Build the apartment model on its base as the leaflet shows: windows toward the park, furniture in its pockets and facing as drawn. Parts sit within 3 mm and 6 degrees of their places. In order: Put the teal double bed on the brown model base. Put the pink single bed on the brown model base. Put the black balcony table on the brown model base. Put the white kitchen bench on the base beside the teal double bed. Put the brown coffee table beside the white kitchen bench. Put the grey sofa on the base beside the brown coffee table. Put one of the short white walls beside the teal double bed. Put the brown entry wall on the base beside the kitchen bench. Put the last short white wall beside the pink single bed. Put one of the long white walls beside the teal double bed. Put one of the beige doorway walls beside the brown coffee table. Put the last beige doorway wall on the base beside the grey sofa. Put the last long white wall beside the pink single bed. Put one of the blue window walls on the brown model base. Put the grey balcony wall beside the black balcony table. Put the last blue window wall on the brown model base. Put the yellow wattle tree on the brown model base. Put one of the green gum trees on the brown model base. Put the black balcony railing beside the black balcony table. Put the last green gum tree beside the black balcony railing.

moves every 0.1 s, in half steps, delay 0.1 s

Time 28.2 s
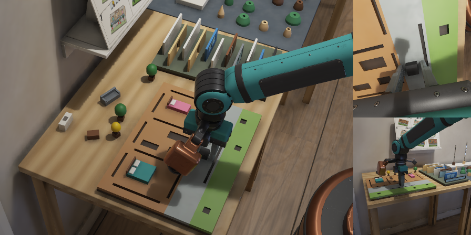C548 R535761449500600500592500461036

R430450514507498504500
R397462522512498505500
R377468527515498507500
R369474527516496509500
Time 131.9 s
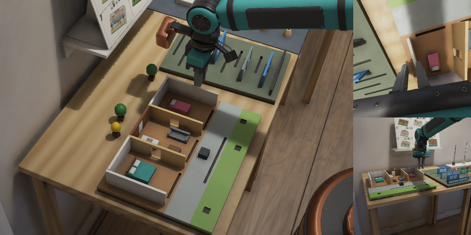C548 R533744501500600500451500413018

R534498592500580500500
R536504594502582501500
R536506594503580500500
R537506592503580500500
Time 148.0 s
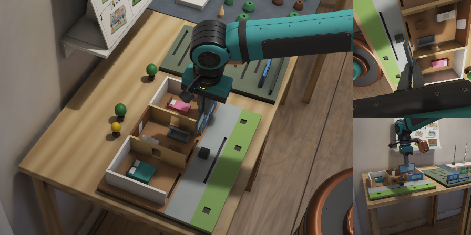C548 R530736457503600508408500538005

R478516458500500500500
R490514478
hold
hold
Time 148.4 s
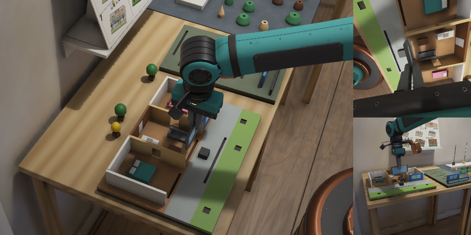C548 R527738451503600509408500538005

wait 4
R502498501
hold
hold
R502506501
R502514501
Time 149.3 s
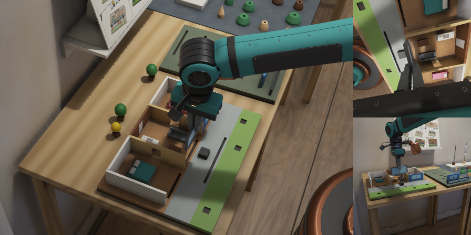C548 R527739451503600508408500538005

R502520501
R503518500
R503512497
R501508496
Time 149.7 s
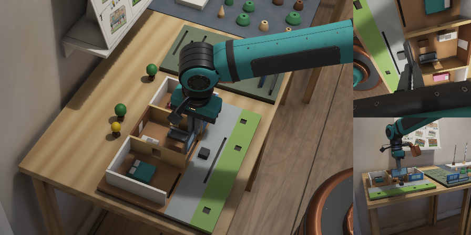C548 R527742451503600508408500538005

R500510494
R500514497496500502500
R502522501490500505500
R503528505486500507500
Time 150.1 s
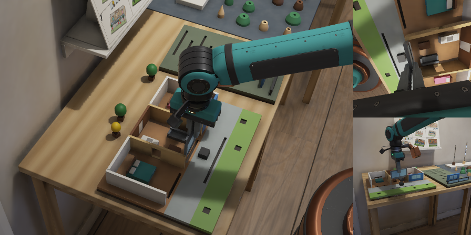C548 R527745451503600506408500538005

R505534507488502505500
R503536503492500503500
R502532501
R503526500
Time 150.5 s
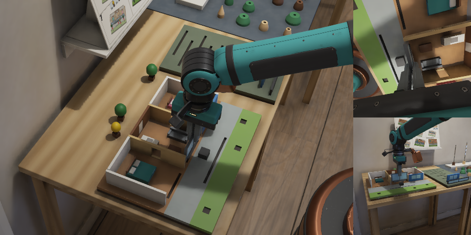C548 R527751451500600501408500538005

R503522500
R503520500
R502516501
hold
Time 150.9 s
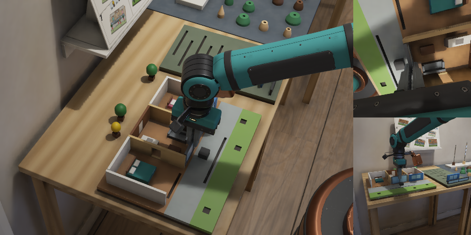C548 R527755451500600500408500538005

hold
R503502500500500500514
R503502500500500500513
hold
hold
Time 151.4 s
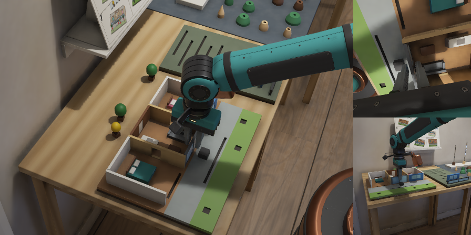C548 R527756452500600500408500538018

R502492501
R500476500
R503456503
R512438513
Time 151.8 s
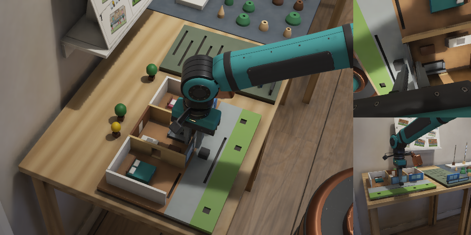C548 R527754452500600500408500538018

R527430531
R547444559
R565466581
R577486597
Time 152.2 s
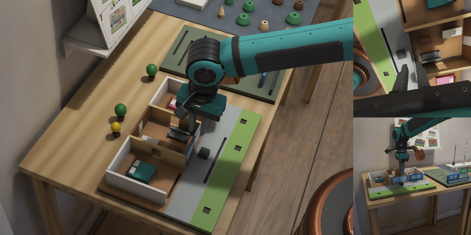C548 R532744458500600500408500538018

R581496603500498500500
R584500605
R585502607
R585504607501498498500
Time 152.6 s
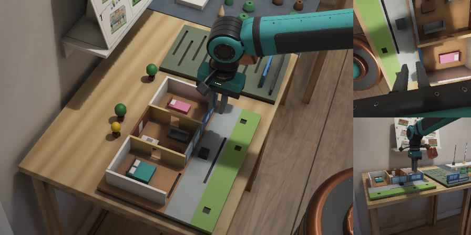C548 R547743478500600499407500537018

R585504607
R585506607
R585506607503498500500
R585504607
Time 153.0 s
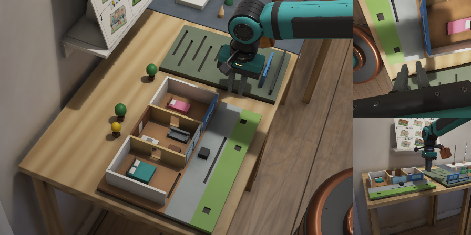C548 R561745496500600499407500537018

R584504605
R582506604501498498500
R577508600
R569508588
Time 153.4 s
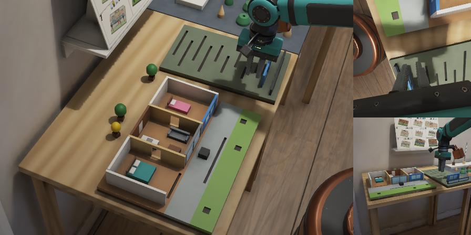C548 R573745511500600499407500536018

R558508573
R545510555
R533512539
R520508523
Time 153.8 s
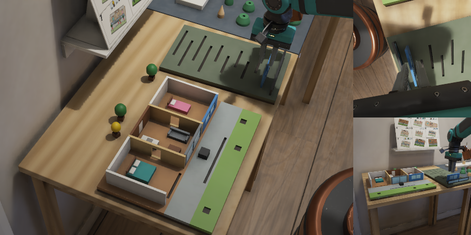C548 R582747524500600499406500535018

hold
hold
hold
hold
hold
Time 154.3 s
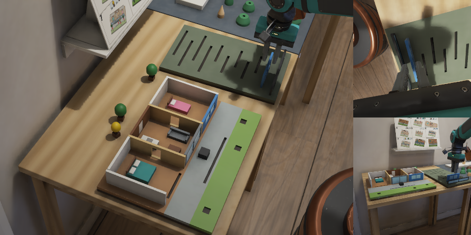C548 R584748526501600500406501535018

hold
R501498496
hold
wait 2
R501514498
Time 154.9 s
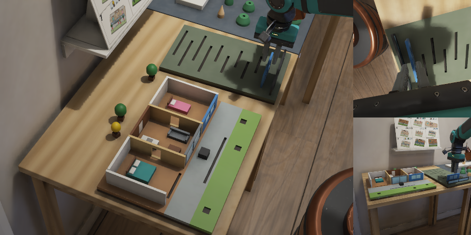C548 R584748526501600500406501535018

R501532498
R501542498500498500500
R501538498
R501524498
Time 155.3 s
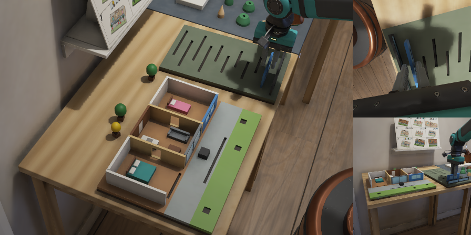C548 R584754526501600500406501535018

hold
hold
R503498497500500500482
hold
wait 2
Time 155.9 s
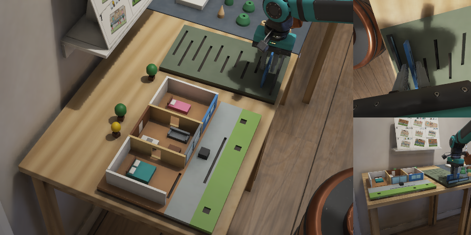C548 R584756526501600500406501534018

hold
hold
R501494498
R501480498
R498464496
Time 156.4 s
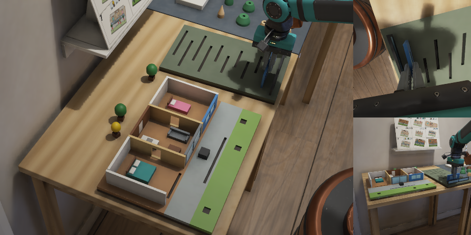C548 R584756526501600500406501534005

R485454474502500501500
R471454454
R466466445
R469478453500502500500
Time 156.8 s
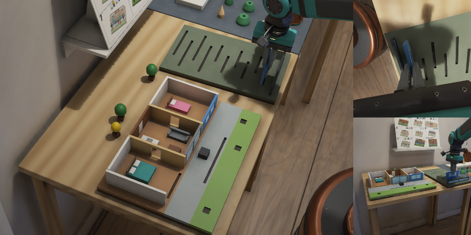C548 R581749521500600501406500535005

R482488469
hold
hold
hold
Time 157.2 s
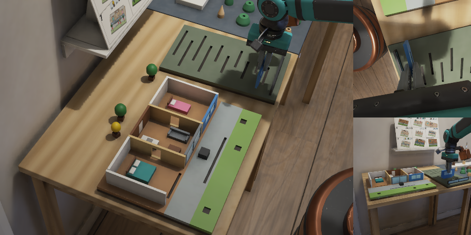C548 R577747516501600500406500535005

hold
R488494480
R474492459503500500500
R452486427
R437484404
